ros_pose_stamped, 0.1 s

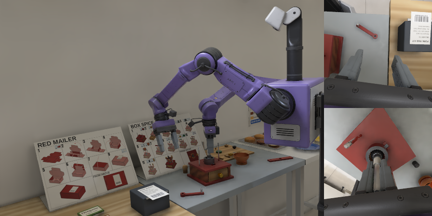R 414 90 138, 0 0 -100, 56 -83 0, 14. L 498 312 200, -36 18 -91, 46 89 0, 60. Base. Camera -265 1341 568, 60 -79 -15, -80 -60 -7
right_pose: {position: {x: 0.4142, y: 0.0895, z: 0.1384}, orientation: {x: 0.955, y: 0.295, z: -0.002, w: 0.000}}
right_gripper: {position: 0.0137}
left_pose: {position: {x: 0.4977, y: 0.3116, z: 0.2002}, orientation: {x: -0.231, y: -0.951, z: -0.047, w: 0.202}}
left_gripper: {position: 0.0604}
base: {forward: 0.0000, left: 0.0000, turn_left: 0.000}

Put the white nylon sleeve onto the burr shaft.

right_pose: {position: {x: 0.4144, y: 0.0896, z: 0.1382}, orientation: {x: 0.955, y: 0.295, z: -0.002, w: 0.000}}
right_gripper: {position: 0.0287}
left_pose: {position: {x: 0.4977, y: 0.3113, z: 0.2002}, orientation: {x: -0.231, y: -0.951, z: -0.048, w: 0.202}}
base: {forward: 0.0001, left: 0.0000, turn_left: 0.000}
